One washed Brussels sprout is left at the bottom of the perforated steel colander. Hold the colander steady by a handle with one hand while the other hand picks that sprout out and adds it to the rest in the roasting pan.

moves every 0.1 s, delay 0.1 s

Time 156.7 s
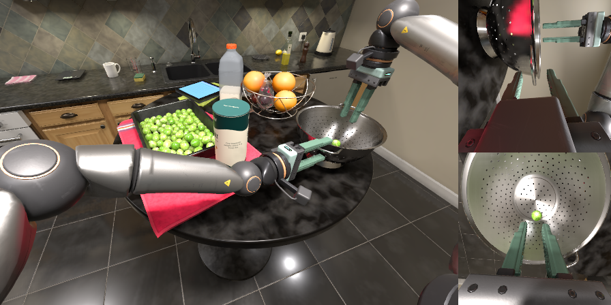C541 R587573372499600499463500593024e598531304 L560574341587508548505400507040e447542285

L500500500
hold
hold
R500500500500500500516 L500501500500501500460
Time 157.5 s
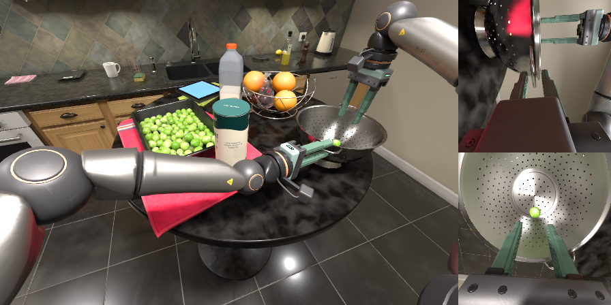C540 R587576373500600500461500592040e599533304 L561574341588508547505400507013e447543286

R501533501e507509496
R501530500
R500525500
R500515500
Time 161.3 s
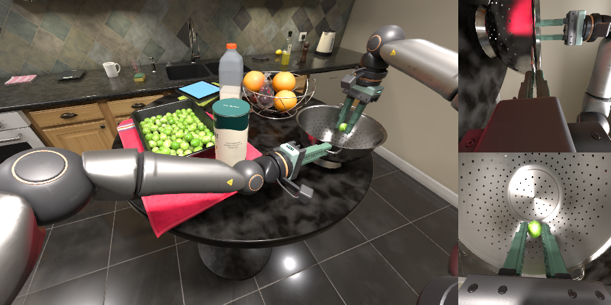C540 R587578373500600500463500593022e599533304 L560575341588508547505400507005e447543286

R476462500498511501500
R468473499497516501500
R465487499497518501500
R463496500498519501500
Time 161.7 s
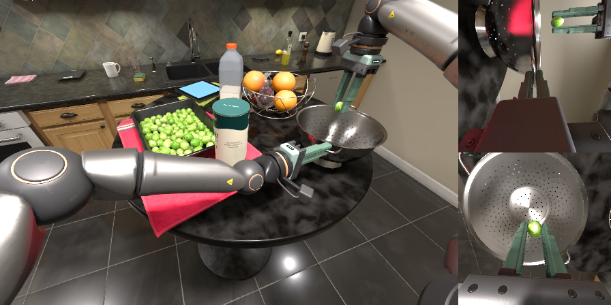C540 R574565373498600497484503599022e591525308 L560574341588508547505400507005e447543286

R463501500497519502500
R463502499497519502500
R462502499498519502500
R463502500498519501500
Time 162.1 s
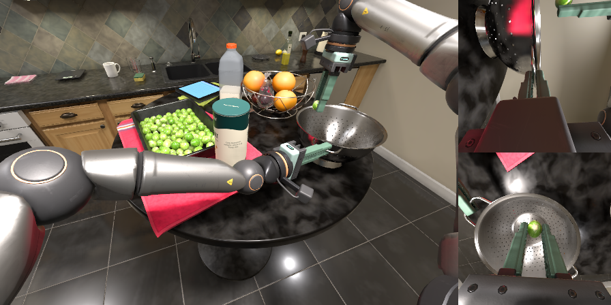C540 R556566373494600495515506599022e585525311 L560574341588508547505400507005e447543286

R463502500497519501500
R462501500497519502500
R464501500498518502500
R464502500498518502500e483495505
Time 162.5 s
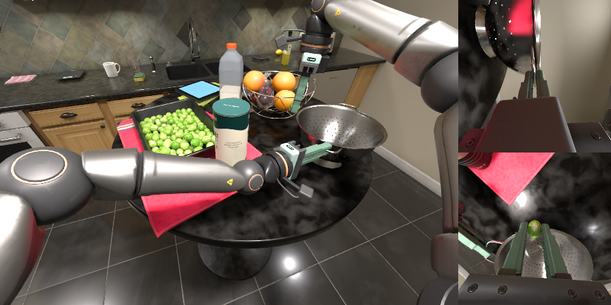C540 R542567373490599493539510592022e577524314 L560574341588508547505400507005e447543286

R464502500497519502500
R463501500498519502500
R463501500498519502500
R463501500497519501500
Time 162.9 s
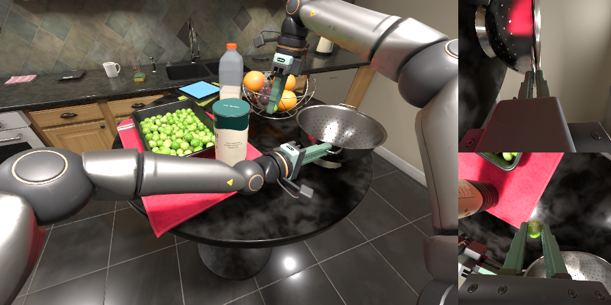C540 R526568373486599493562514577022e569523316 L560575341588508547505400507005e447543286

R463502501497519501500
R463502501498518502500
R463501500498519502500
R463501500498519502500
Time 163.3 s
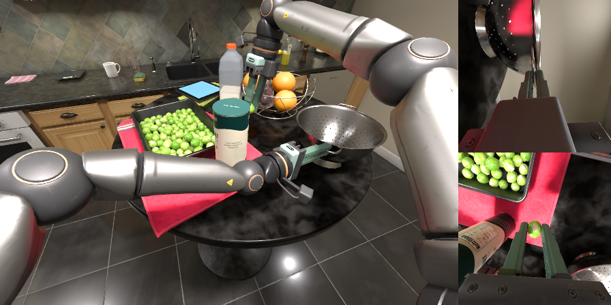C540 R509569373482598494581519556022e559523318 L560575341588508547505400507005e447543286

R463501501498518502500
R463502501498518502500
R464503500497519501500
R468505501498519501500
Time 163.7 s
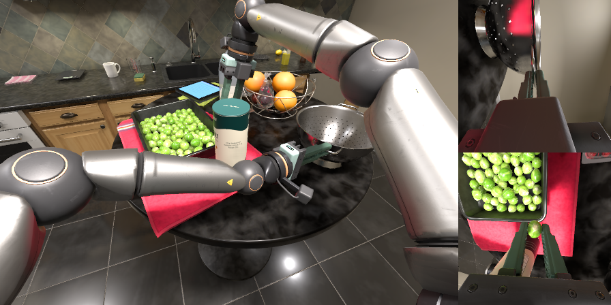C540 R494570373478597495592522531022e547524319 L560575341588508547505400507005e447543286

R475512501498519502500
R484520501498519502500
R494527501497519502500
R500531501497518502500
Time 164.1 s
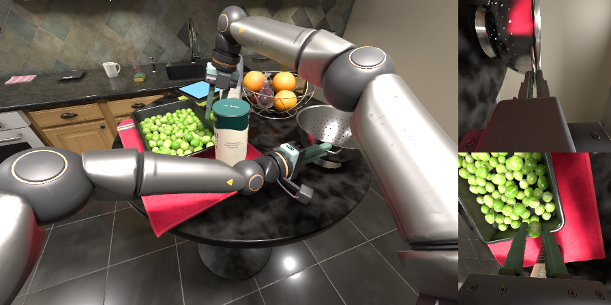C540 R486579374475597499597525500022e546527320 L560575341588508547505400507005e447543286

R501536501498515501500
R498536501499510501500e507509504
R496529500499505500500
R496521500500502500500
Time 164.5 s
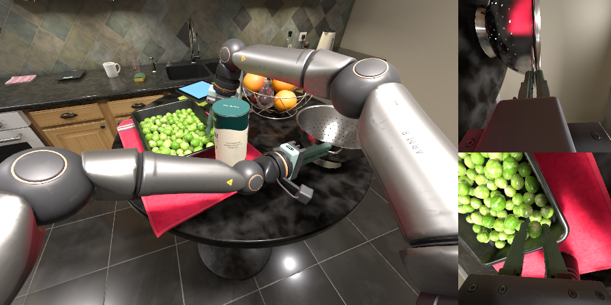C540 R485593374474597500596526487022e550531321 L560575341588508547505400507005e447543286

R497511500
hold
hold
hold
R500499500500500500511
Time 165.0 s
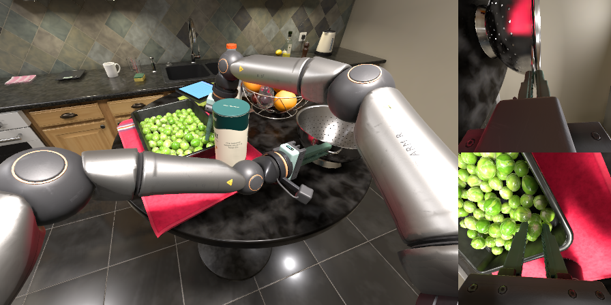C540 R484595374474597501596526487022e550532321 L560575341588508547505400507005e447543286

hold
hold
hold
hold
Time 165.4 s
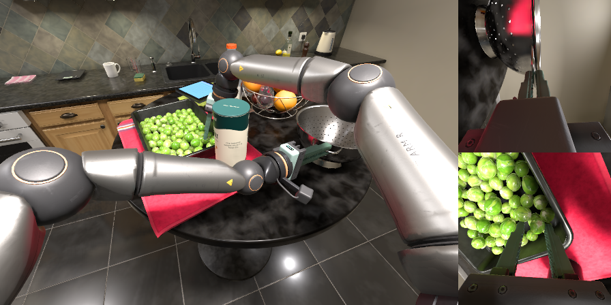C540 R485594374474597501596526487033e550532321 L560575341588508547505400507005e447543286

hold
hold
hold
R503485500500499500500 L500500500500499500535
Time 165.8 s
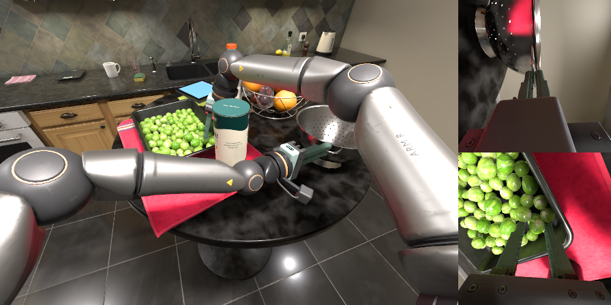C540 R485594374474597501596526487033e550532321 L560575341588508547505400507005e447543286

R506469500500498500500
R504457500502494499500
R501453499503490498500 L498500499
R506455496504486497500 L487499493
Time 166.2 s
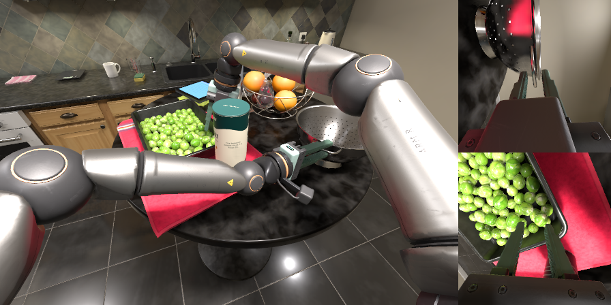C540 R486581374475597501596525493033e548526319 L560575341587508548505400507032e447542286

R517459494504484497500 L475497486
R531472491504485498500 L467493481
R542483488504485498500 L462491479
R547492486504486497500 L462487479
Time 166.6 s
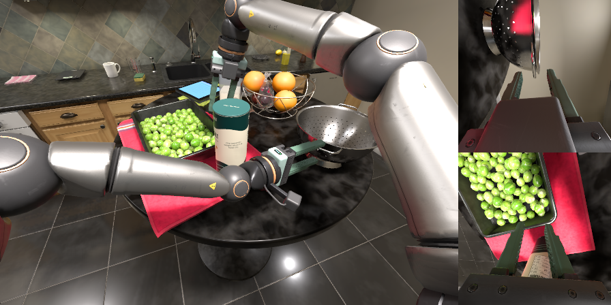C540 R496566371478598502596521516033e558519316 L549573335587508548505400507040e434534284

R547494484504486497500e547493488 L464483480
R546496481503486497500e547496485 L469483483
R546497478503486498500e547500483 L476485486
R544499477503486498500 L487492492499501500500
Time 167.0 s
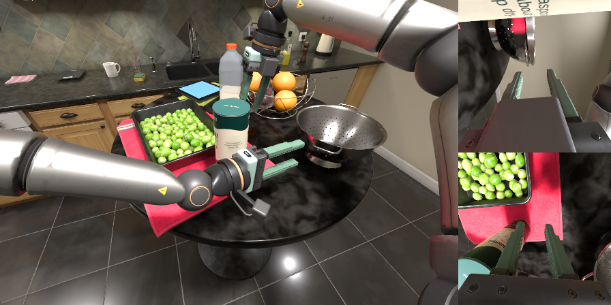C540 R516563364481598504591516538033e580518310 L534566327587508548505400507040e421526278

R543501475503486497500
R542501474503486497500 L500500500
R542501475504486498500
R543501475504486498500
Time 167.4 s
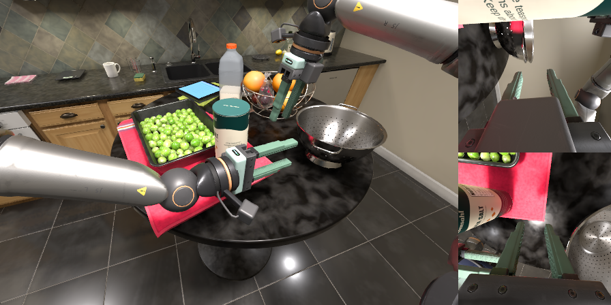C540 R537563352484598507580509559033e598523301 L532565326588508547505400508040e419526277

R543501474503486497500
R542500474503486497500
R539502477503487497500
R528510483503488498500
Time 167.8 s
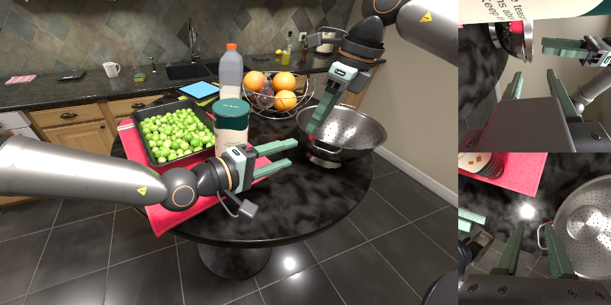C540 R555563341486598510567503574033e611533290 L532565326588508547505400508040e419526278

R515516491502490498500
R506512497
hold
R500501500500500500500
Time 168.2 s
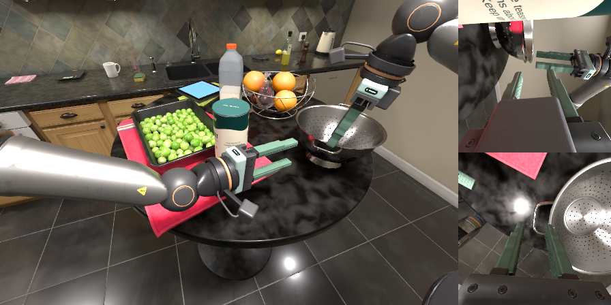C541 R559567338486599510560500580033e615538287 L532565326588508547505400508040e419526277

hold
R500500500
R499501500500500500491
R497507501
R495515503
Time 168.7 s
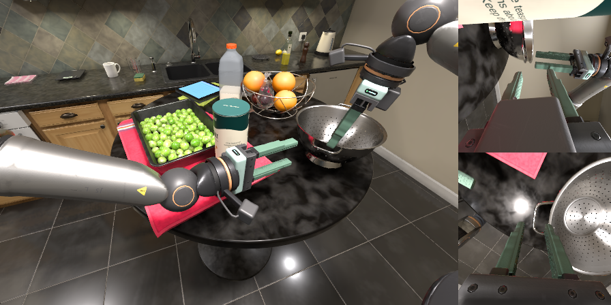C540 R559568338486598511560500580026e615538287 L532565326588508547505400508040e419526277

R495519503
R496520503
R497518502
R498514501
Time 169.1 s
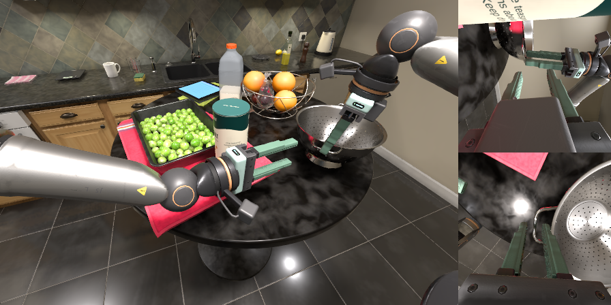C540 R557577340486599510560500580024e615540288 L532565326588508547505400508040e419526277

R498508500
hold
R500500500
hold
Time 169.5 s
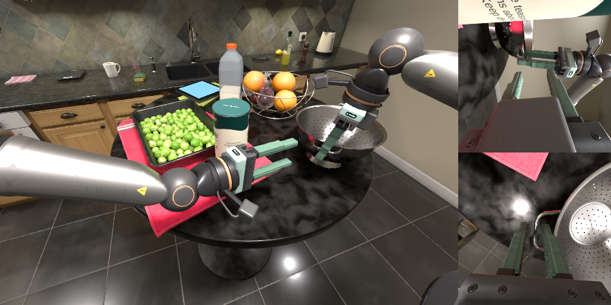C540 R556579340486599510560500580024e615541287 L532565326588508547505400508040e419526277

R500500500500500500476
R500500500
hold
hold
hold
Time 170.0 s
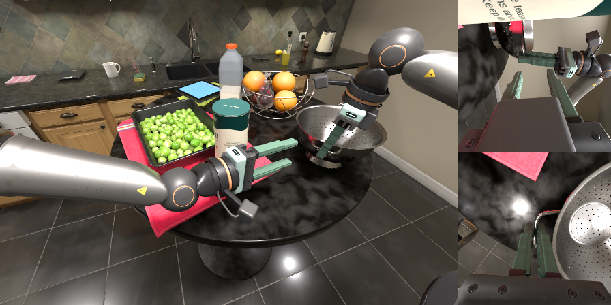C540 R556579340486599510560500580005e615541287 L532565326588508547505400508040e419526277

hold
R501500502
R504500510500502500500e499494500
R507500518500504500500e497493503
R505500525500509500500
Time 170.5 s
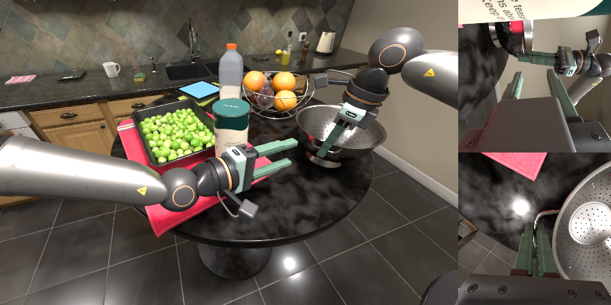C540 R557579343487599511561500579005e614539288 L532565326588508547505400508040e419526278

R500500528500514500500
R495500528500517500500
R493500526501518499500
R492500524501518499500
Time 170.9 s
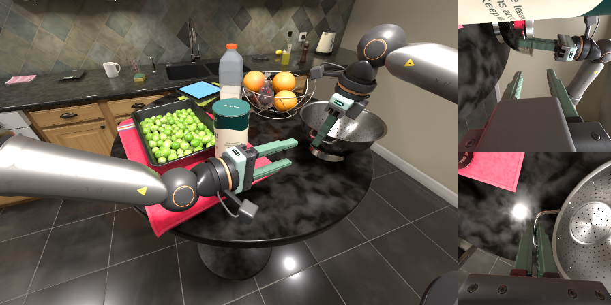C541 R556579355489599513578500562005e609534294 L532565326588508547505400508040e419526277

R491499522500518500500
R491499521500517500500
R492499519500516500500e485489511
R495500515501513500500e488491508
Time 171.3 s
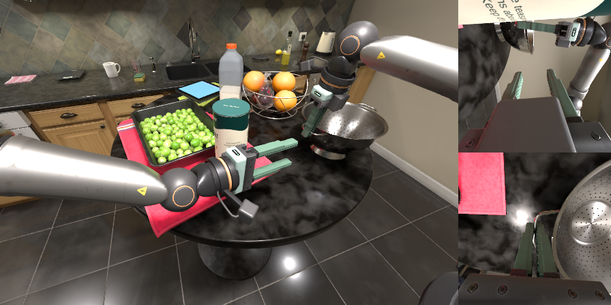C541 R553579364493599515591500541005e602530300 L532565326588508547505400508040e419526277

R496499511501509500500
R498499506500505500500
hold
hold
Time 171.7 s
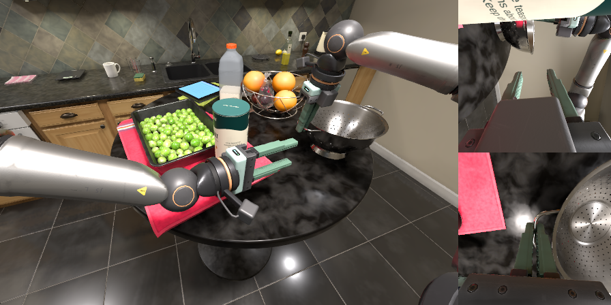C541 R552579367495599516594500533005e599528302 L532565326588508547505400508040e419526277

hold
hold
R500499499500500500519
hold
hold
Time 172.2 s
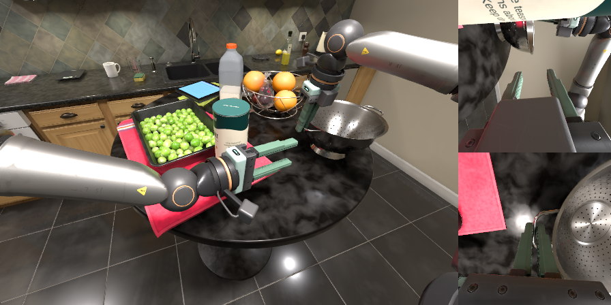C540 R551579367494599516594500533020e600528302 L532565326588508547505400508040e419526278

hold
R500499500
R501487498
R502474496
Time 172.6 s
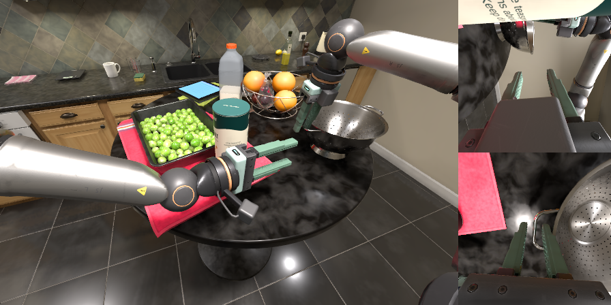C541 R552577367494599516594500533024e600528302 L532565326588508547505400508040e419526277

R502464494
R502460493
R502463493
R502471495
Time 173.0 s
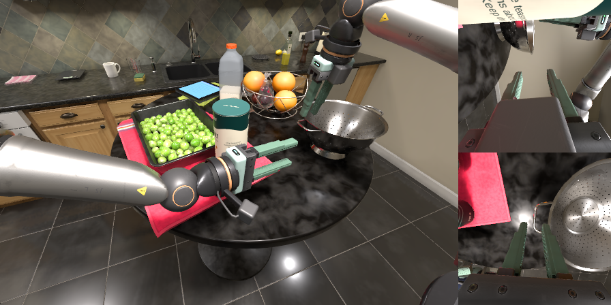C540 R553561364494599516594500533024e598523300 L532565326588508547505400508040e419526277

R501484497
hold
hold
hold
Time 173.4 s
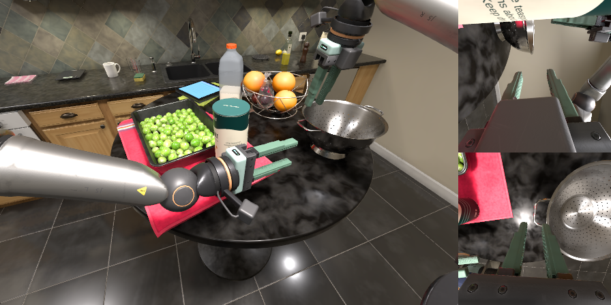C540 R553557363494599516594500533024e597521300 L532565326588508547505400508040e419526277

hold
hold
hold
hold
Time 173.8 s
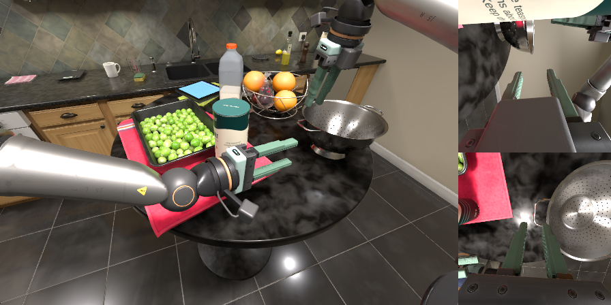C540 R553557363494599516594500533024e597521300 L532565326588508547505400508040e419526277

hold
hold
hold
hold
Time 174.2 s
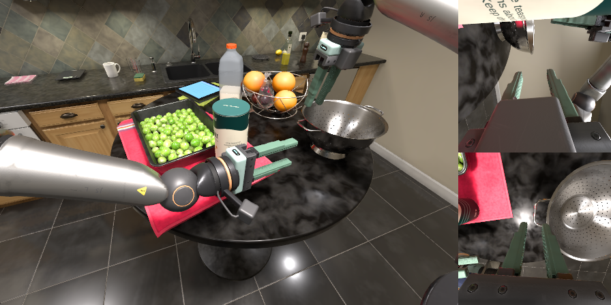C540 R553557363494599516594500533024e597521300 L532565326588508547505400508040e419526277

done
